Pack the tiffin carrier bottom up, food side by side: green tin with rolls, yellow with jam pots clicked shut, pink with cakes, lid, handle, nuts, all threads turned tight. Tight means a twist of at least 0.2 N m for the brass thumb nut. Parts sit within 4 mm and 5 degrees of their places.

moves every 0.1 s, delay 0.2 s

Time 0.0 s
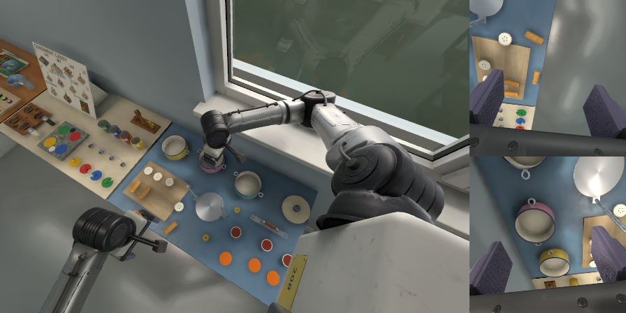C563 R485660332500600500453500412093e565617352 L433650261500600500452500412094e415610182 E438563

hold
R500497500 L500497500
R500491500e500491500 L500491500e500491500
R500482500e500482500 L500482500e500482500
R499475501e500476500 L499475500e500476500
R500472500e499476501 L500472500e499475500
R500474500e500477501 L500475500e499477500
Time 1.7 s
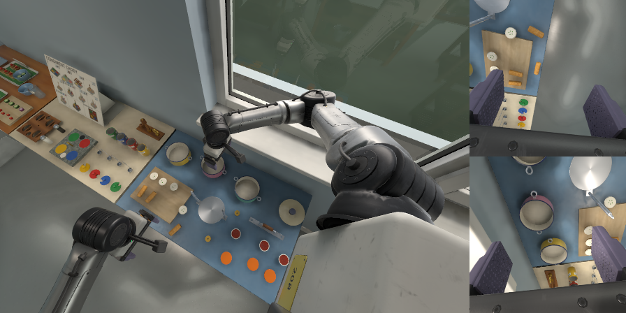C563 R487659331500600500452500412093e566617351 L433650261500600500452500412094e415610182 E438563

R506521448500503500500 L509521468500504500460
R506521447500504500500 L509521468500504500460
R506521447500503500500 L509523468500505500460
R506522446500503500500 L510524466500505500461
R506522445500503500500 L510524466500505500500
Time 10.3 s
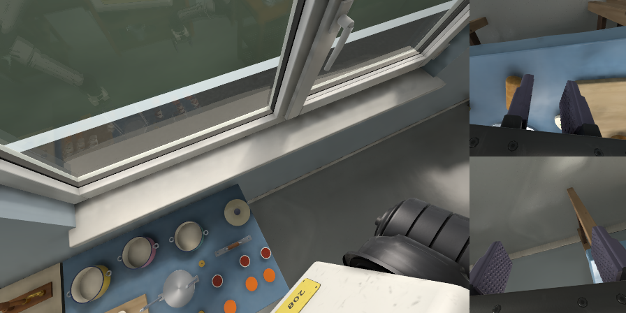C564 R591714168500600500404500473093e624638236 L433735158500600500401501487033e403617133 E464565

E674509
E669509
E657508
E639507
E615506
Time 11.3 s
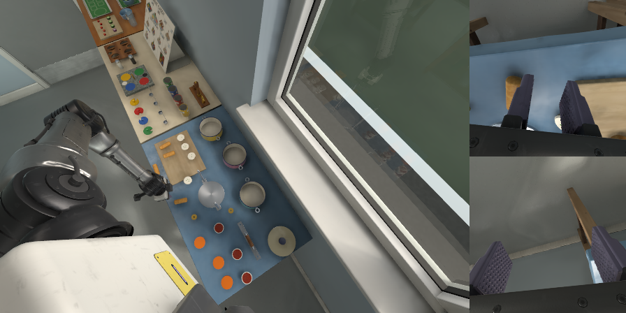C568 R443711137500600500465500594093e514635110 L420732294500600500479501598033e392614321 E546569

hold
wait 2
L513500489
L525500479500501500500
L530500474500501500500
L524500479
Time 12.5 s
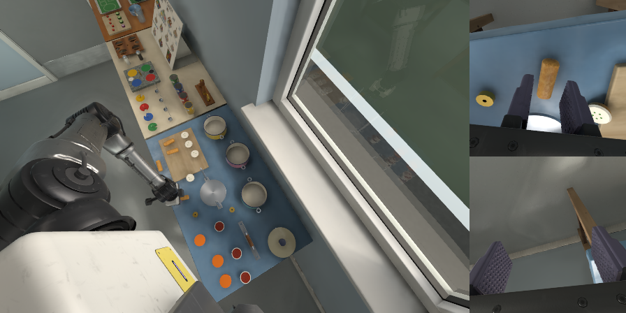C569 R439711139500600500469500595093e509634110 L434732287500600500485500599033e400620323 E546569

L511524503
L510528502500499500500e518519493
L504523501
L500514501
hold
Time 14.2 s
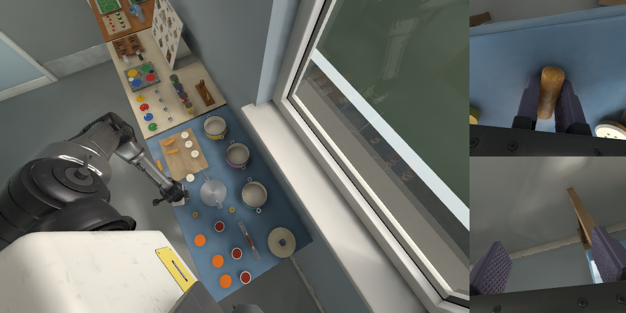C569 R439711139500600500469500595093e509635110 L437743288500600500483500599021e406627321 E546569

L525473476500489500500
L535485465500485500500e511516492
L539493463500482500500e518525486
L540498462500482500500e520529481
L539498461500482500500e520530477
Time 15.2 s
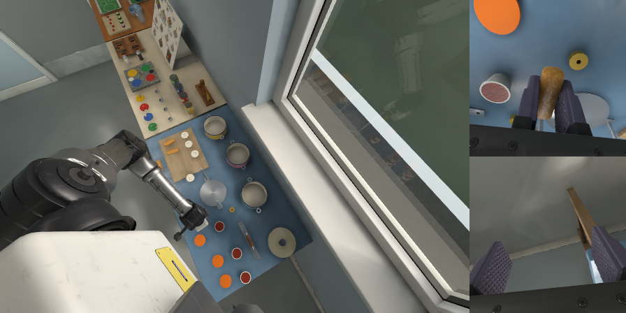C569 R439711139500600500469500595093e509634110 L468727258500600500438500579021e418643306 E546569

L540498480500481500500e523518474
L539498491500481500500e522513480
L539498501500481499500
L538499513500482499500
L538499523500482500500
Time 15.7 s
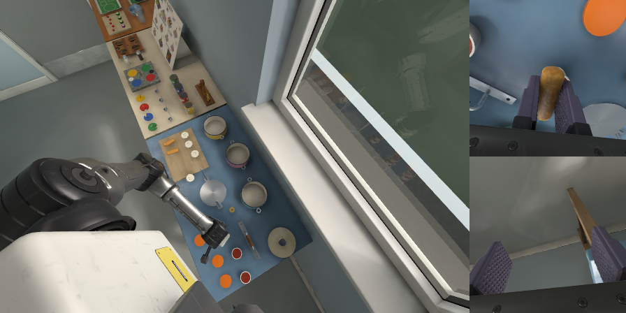C569 R439711139500600500469500595093e509634110 L488726246499600500415500553021e429652294 E546569

L537500532500482500500e520500504
L536500538500482500500
L535500542500482500500
L535499542500482500500
L536499542500482499500e523497507
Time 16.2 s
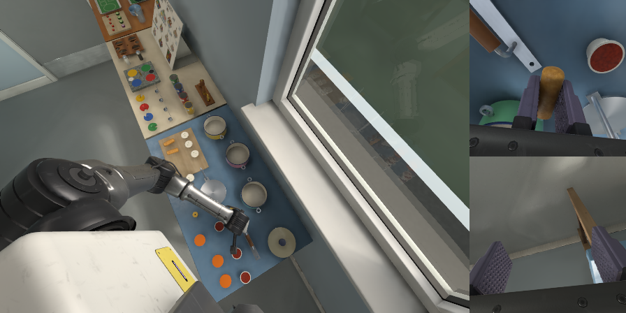C569 R439711139500600500469500595093e509635110 L508726261499600500403500523021e439653294 E546569

L535500542500482500500e525496507
L535500543501482500500e527496505
L534500541501482500500e528495503
L530499535500485499500
L524499528500488499500
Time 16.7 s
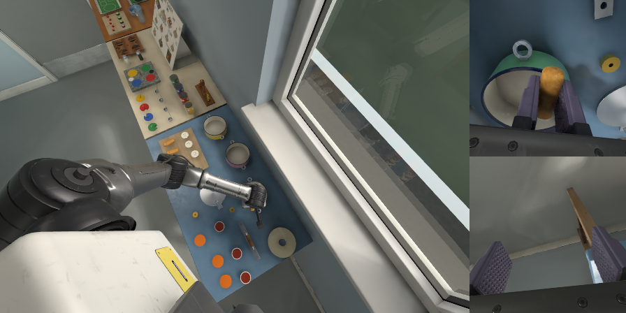C568 R439711139500600500469500595093e509634110 L526726283500600500400500490021e453651297 E546569

L513500516500493500500
L504500506
hold
hold
hold
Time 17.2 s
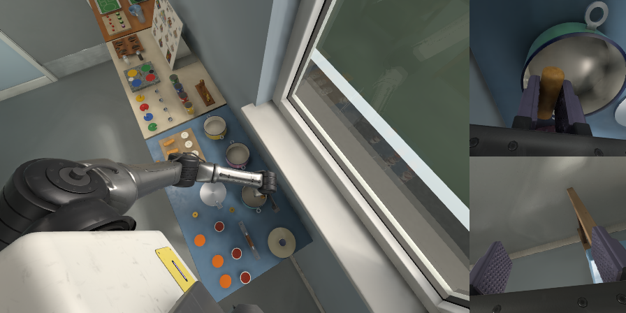C568 R439711139500600500469500595093e509635110 L534726292500600499403500476021e459649297 E546569

L500511499
L499522499
L499527499
L500525499
L500520500
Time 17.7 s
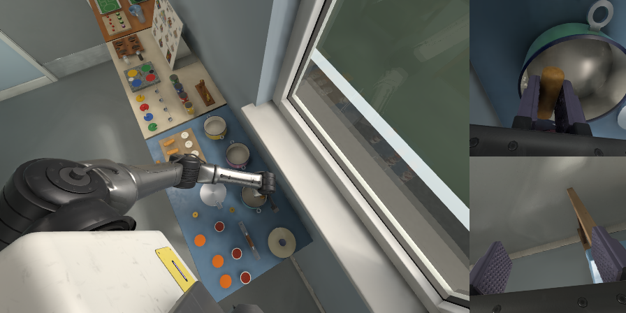C568 R439711139500600500469500595093e509635110 L534731292500600500403500476021e460650295 E546569

L500514500
L500509500
L501505500501500500504
hold
hold
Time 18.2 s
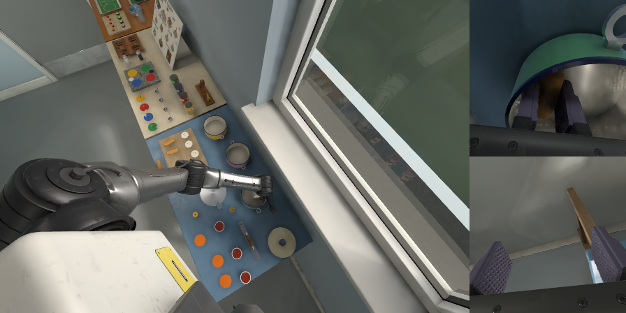C569 R439711139500600500469500595093e509634110 L534741292500600500403500476021e465650291 E546569

hold
hold
hold
L500480500e488498512
L499461502e478497521
L494452510e473495525
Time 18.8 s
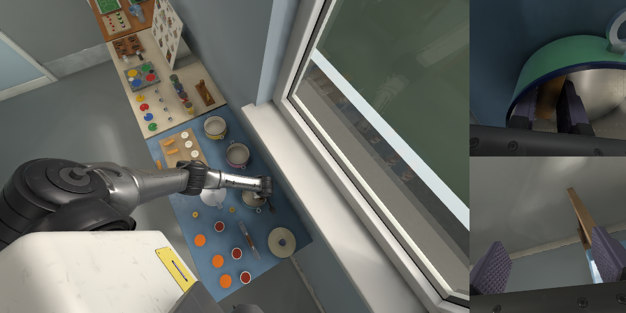C569 R439711139500600500469500595093e509635110 L534741292500600500403500476025e465650291 E546569

L488457519499499500508e473493525
L480473532e472491526
L473490544500498500500e473490525
L469499550
L468500550500498500500
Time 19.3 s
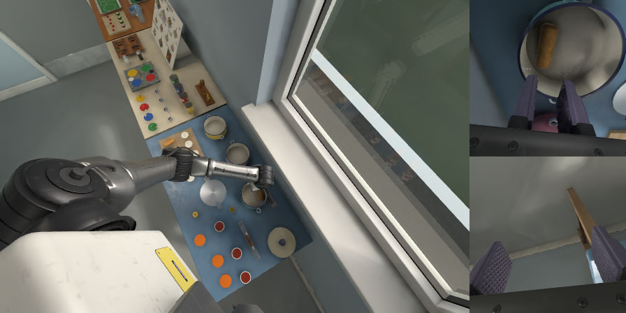C569 R439711139500600500469500595093e509635110 L528721302500600500403500475033e450647305 E546569

L465500547500498500500
L461500544500498500500
L457500539500498500500
L454500535500498500500e465485515
L450500529500498500500e462484514
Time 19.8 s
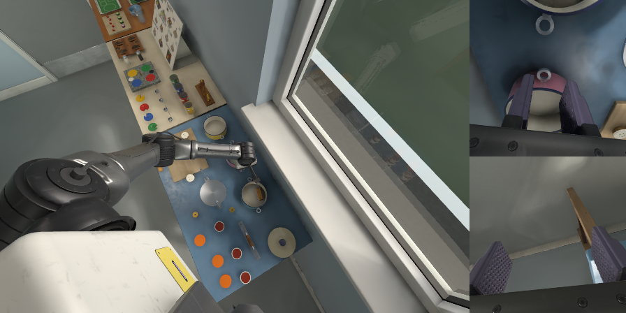C568 R439711139500600500469500595093e509635110 L510721326500600500404500472033e435641314 E546569

L447500524500498500500
L444500519500498500500
L444500516500498500500
L443500515500498501500
L443501514500498501500
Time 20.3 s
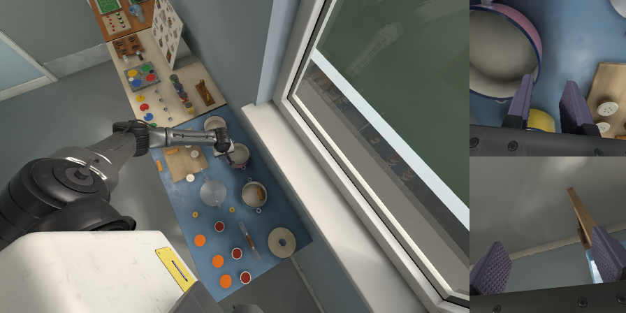C568 R439711139500600500469500595093e509634110 L483721340500600500405500468033e414632319 E546569

L443501512500498500500
L443502510e468476503
L442503505500498500500
L442505499500498500500
L443508491500498500500
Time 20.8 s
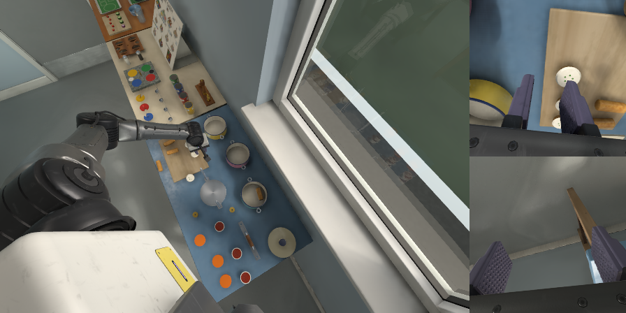C569 R439711139500600500469500595093e509634110 L454721346500600500406500465033e396621320 E546569

L445510485500498500500
L446511480500498500500
L448512476500498500492
L450513473500498500500
L452513473500498500500
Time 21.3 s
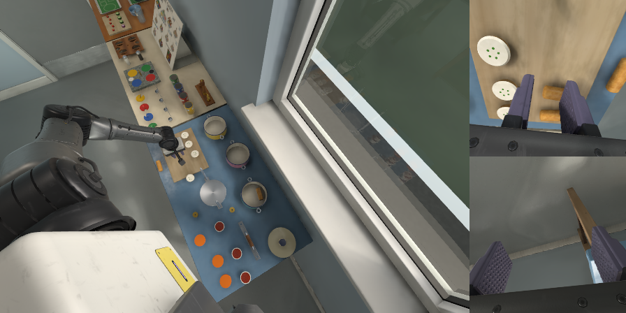C569 R439711139500600500469500595093e509635110 L425726340500600500408500462033e383612317 E546569

L457511476500499500510
L465509481500499500505
L480505489
hold
hold
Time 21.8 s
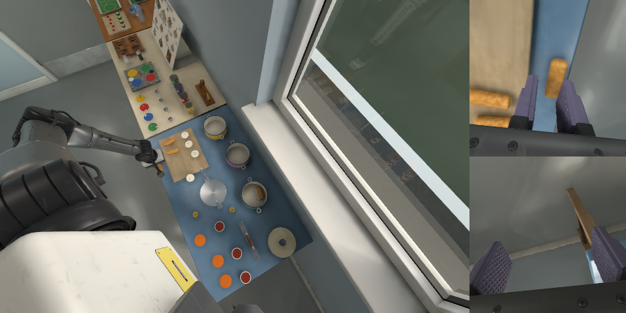C569 R439711139500600500469500595093e509634110 L403732328501600500409501459029e377610312 E546569

hold
hold
hold
L498512506
L496524511
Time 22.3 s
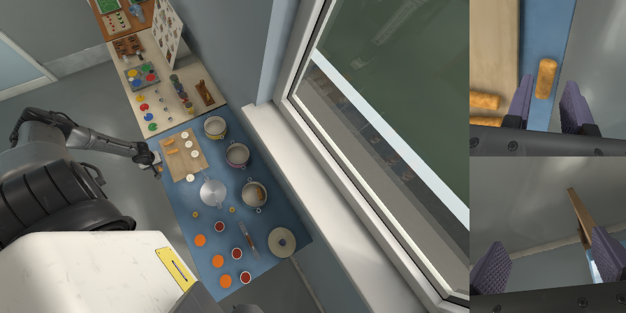C569 R439711139500600500469500595093e509634110 L403732328501600500409501459033e377610312 E546569

L498528509
L499524504
L499514501500500501500
L500505500
hold
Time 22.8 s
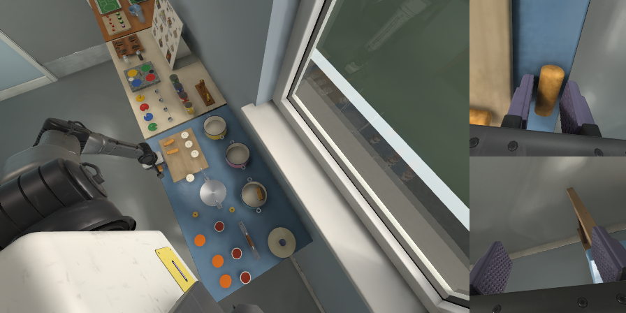C569 R439711139500600500469500595093e509635110 L401743331500600500409500459033e383620309 E546569

L500500500500500500487
hold
hold
hold
hold
hold
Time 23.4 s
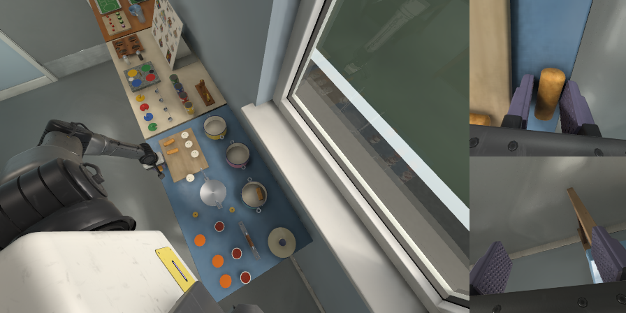C569 R439711139500600500469500595093e509635110 L402743331500600500409500459026e383620309 E546569

hold
hold
L500481500e491481510
L503463502
L515460511
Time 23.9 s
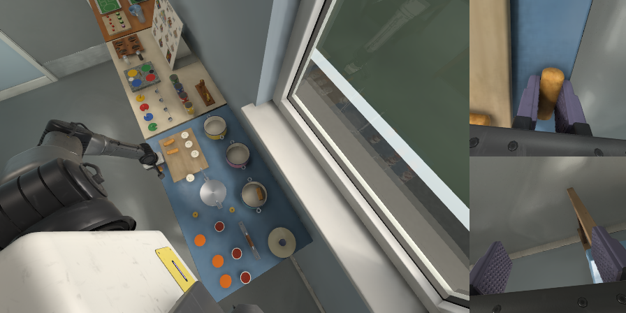C569 R439711139500600500469500595093e509635110 L402741331500600500409500459021e382618311 E546569

L533472517500501500500
L548485522
L551492524500502500500
L552496524499502500500
L553497521500502500500
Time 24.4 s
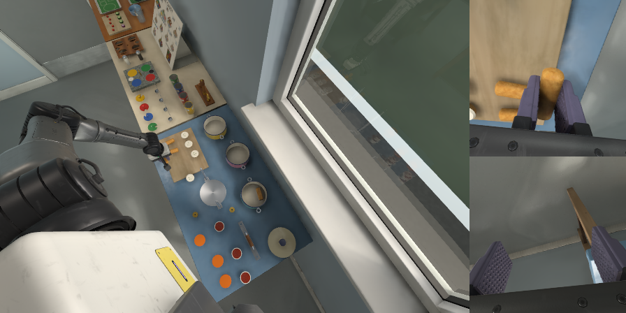C569 R439711139500600500469500595093e509634110 L418728339500600500408500461021e383611317 E546569

L555497516500502500500
L555497510500502500500
L556498504500502500500
L556499498500502500500e530519503
L556500490500502500500e531519502
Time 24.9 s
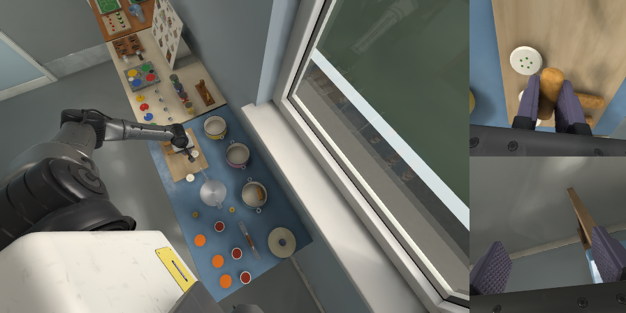C569 R439711139500600500469500595093e509634110 L444726346500600500407500464021e393620319 E546569

L555499486500502499500
L555500482500502499500
L554500481500502500500
L553500479500502500500
L552500477500502500500
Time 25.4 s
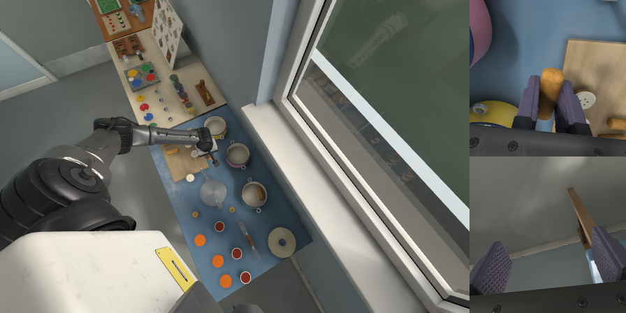C569 R439711139500600500469500595093e509634110 L475726339500600500405500468021e412633318 E546569

L549500473501502500500
L547500468500502500500e532515491
L542500462500502500500e529513489
L538500458500502500500e526514486
L532500453500502500500e522514483
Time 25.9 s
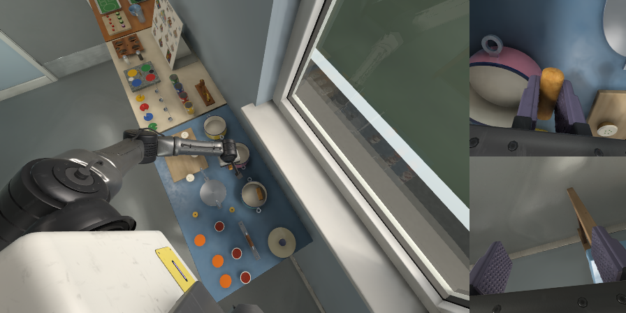C569 R439711139500600500469500595093e509634110 L500726324500600500404500471021e429641313 E546569

L528500450500502500500e519514481
L525500449500502500500e518513479
L523500449500502500500e518513478
L520500455500502500500e517511480
L516500464e514508484
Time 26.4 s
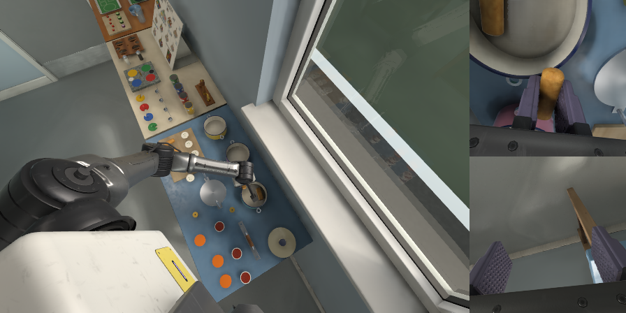C569 R439711139500600500469500595093e509634110 L515726298500600500403500475021e440648303 E546569

L509500480
hold
hold
hold
hold
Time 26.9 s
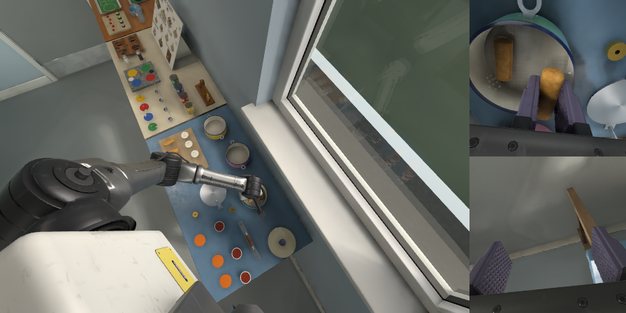C569 R439711139500600500469500595093e509634110 L519726288500600500403500476021e443651299 E546569

hold
L500511500
L500522500
L500527499
L500525499
L499520500
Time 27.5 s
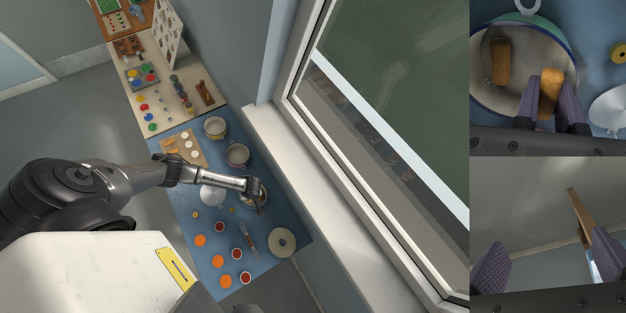C568 R439711139500600500469500595093e509635110 L519732288500600500403500476021e446652296 E546569

L500515500
L500509501
L500504500500500499504
L500501500
hold
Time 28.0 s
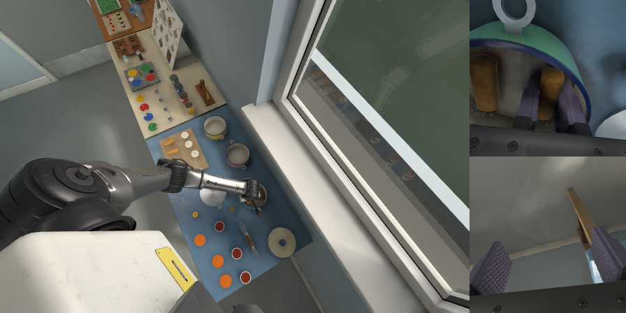C569 R439711139500600500469500595093e509634110 L519741288500600500403500476021e449653293 E546569

hold
hold
hold
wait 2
L500481500
L500461501e485494517
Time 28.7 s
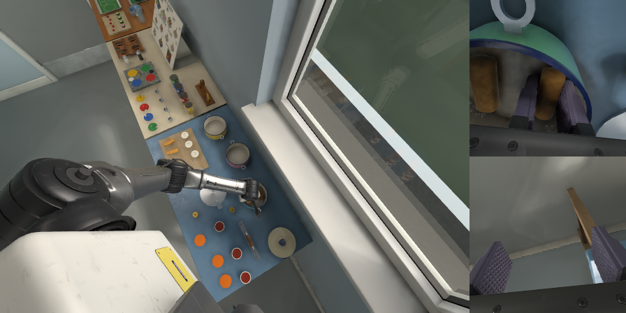C569 R439711139500600500469500595093e509635110 L519741288501600500403501476025e448653293 E546569

L496452509
L491456519500500501540
L483472533500499501540
L477490545500499500540
L473499553500499500540e478484525
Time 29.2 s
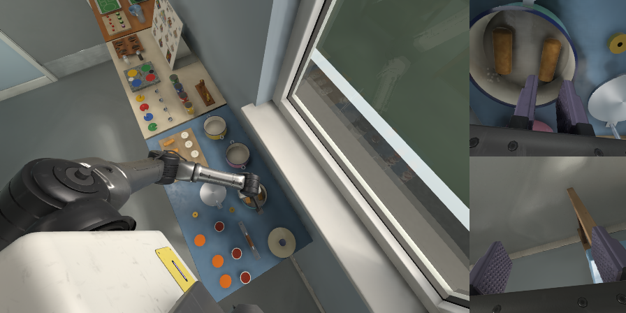C568 R439711139500600500469500595093e509635110 L517722293500600500403500476025e438648303 E546569

L473500553499499500540e480483524
L474499553500499500537e482483521
L474500552500499500500e484484518
L473500551500499500500e485485517
L471501550500499500500e486486516
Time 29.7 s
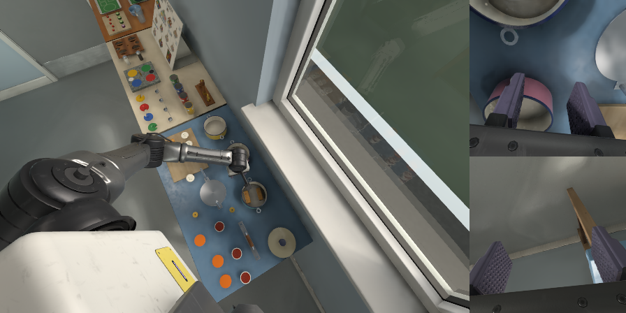C568 R439711139500600500469500595093e509634110 L505721317500600500403500474056e430642313 E546569

L467501547500498500500
L461502541
L454503532500499500500
L448505524500499500500
L445506514500498500500
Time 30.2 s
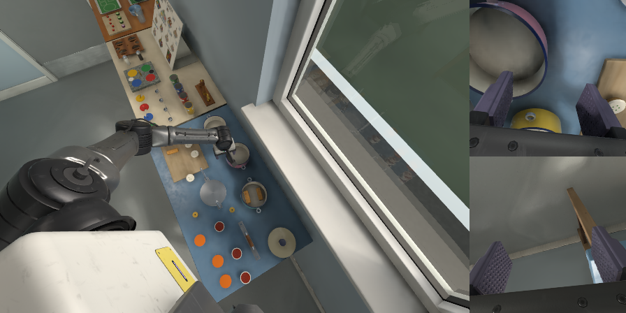C568 R439711139500600500469500595093e509634110 L486722344500600500404500472075e418633321 E546569

L443506506
L442506500
L442506498500499500500e467480499
L443507497
L443507497500499501500
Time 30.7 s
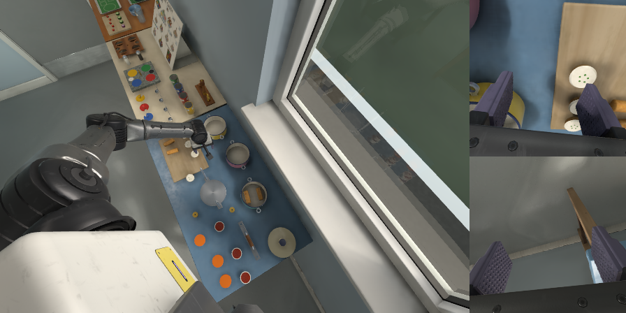C569 R439711139500600500469500595093e509634110 L457724349501600500405500470075e400624320 E546569

L442507497500499501500
L444506498500498500500
L450505498
L460504498
L478503498
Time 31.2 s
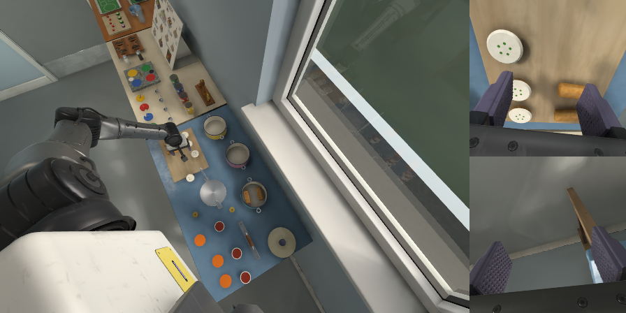C569 R439711139500600500469500595093e509635110 L428728348500600500406500467075e388616318 E546569

L492501500
hold
L500500500
hold
hold
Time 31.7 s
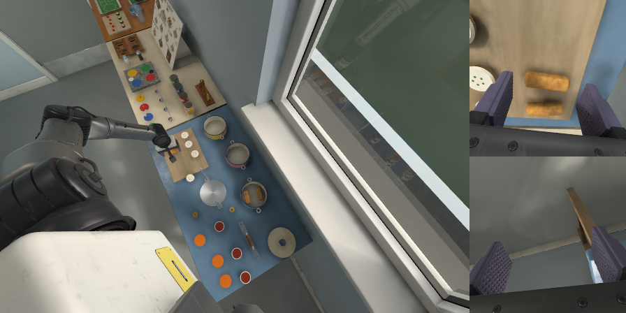C569 R439711139500600500469500595093e509635110 L420729348500600500406500467075e386614318 E546569

hold
L500501499
hold
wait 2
L497507507500499500500
L494515513500498500500
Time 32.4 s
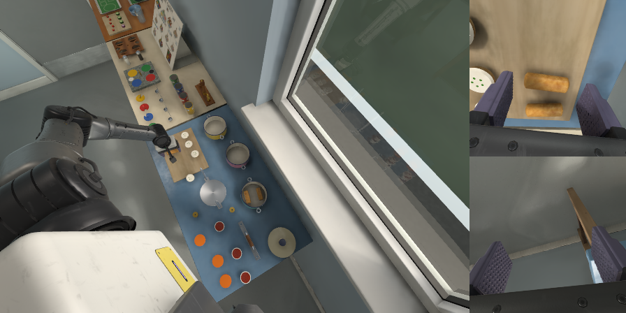C569 R439711139500600500469500595093e509635110 L420729347500600500406500467075e386615318 E546569

L495519511
L498518506
L499517502
L500515501
L500510500
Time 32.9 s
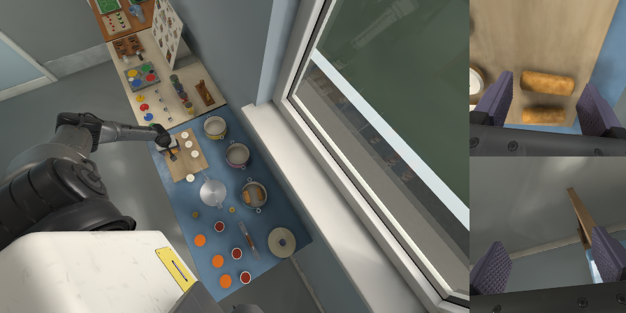C568 R439711139500600500469500595093e509635110 L418736351500600499406500465075e391621316 E546569

hold
hold
L500499501501500500486
hold
hold
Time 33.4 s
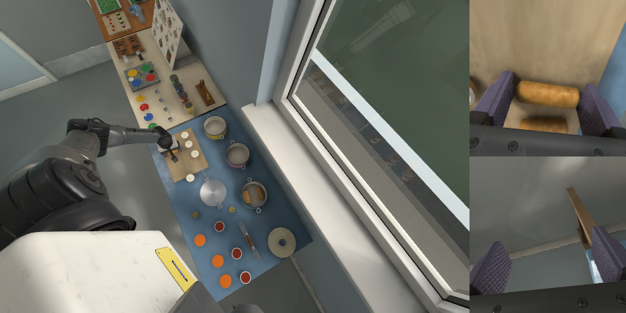C569 R439711139500600500469500595093e509635110 L418740351500600500406500465075e394625315 E546569

hold
hold
hold
hold
hold
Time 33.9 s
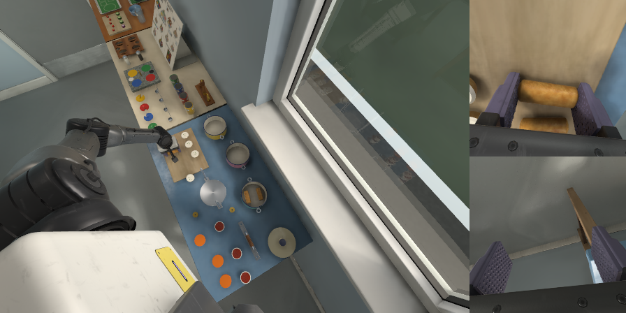C569 R439711139500600500469500595093e509635110 L418740352500600500406500465061e394625315 E546569

hold
hold
L499500501
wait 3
L501482500
L504465500500501500500
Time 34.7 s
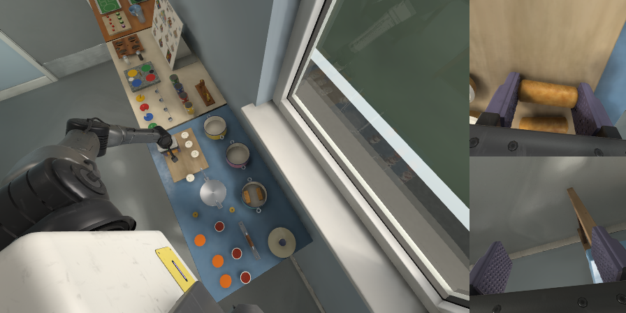C569 R439711139500600500469500595093e509635110 L418740352500600500406500465061e394625315 E546569

L517462502500506500500
L535474502499512500500
L551487501499516500500e514501511
L555496501500518500500e523511509
L556499502500518500500
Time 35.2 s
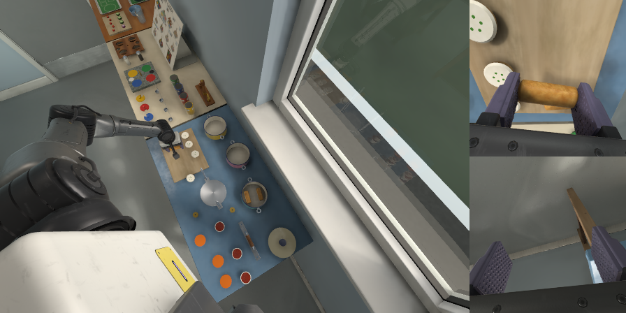C568 R439711139500600500469500595093e509635110 L430726352500600500402500479061e391616320 E546569

L556500502500518500500
L556500502500518500500
L556500502500519500500
L556500502500519500500
L555500500500519500500
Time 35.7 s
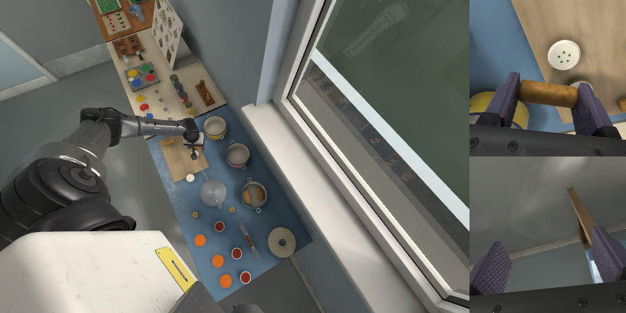C569 R439711139500600500469500595093e509635110 L459726353500600500401500513061e407625323 E546569

L553499495500519500500
L550500490500519500500
L547500483500519500500
L543500477500518500500
L540500469500519500500e523507498
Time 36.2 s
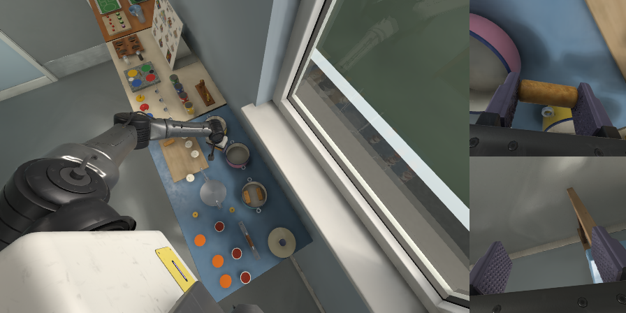C568 R439711139500600500469500595093e509635110 L484726350500600500409500542061e422631324 E546569

L536500463500519500500e521507497
L532500458500519500500e518507494
L530500454500518499500e516508492
L528500452500518500500
L528500451500518500500
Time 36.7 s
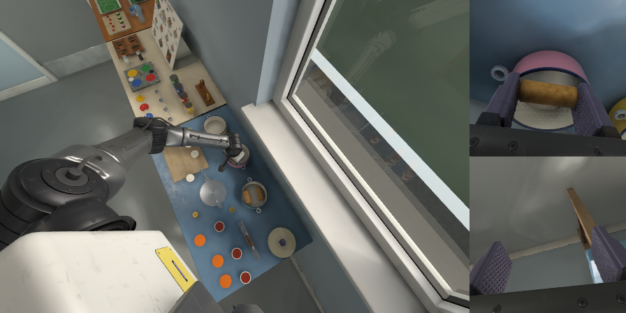C568 R439711139500600500469500595093e509634110 L504726330500600500431500573061e436636321 E546569

L528500452500519500500
L528500451499519500500
L528500452499518500500
L527500453500517500500
L524500459500516500500
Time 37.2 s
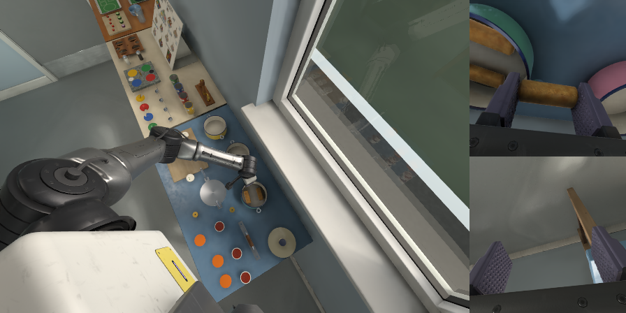C569 R439711139500600500469500595093e509634110 L519726304500600500459500591061e447641314 E546569

L519500468500513500500e522503490
L511500482500507500500
hold
hold
hold
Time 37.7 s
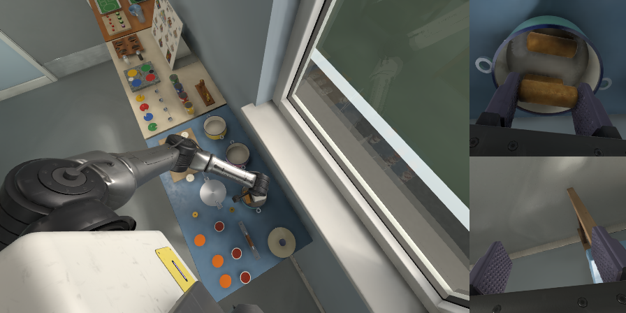C569 R439711139500600500469500595093e509635110 L527726290500600500476500597061e456643309 E546569

hold
L500512500
L500525501
L500531500
L501529499
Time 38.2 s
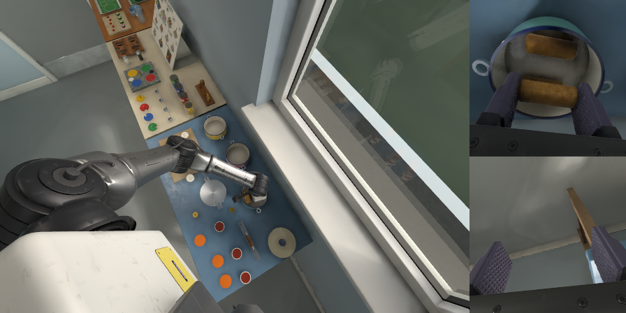C568 R439711139500600500469500595093e509635110 L526730291500600500476500597061e456644308 E546569

L505520501
L508511502
L507503502
hold
L495500499
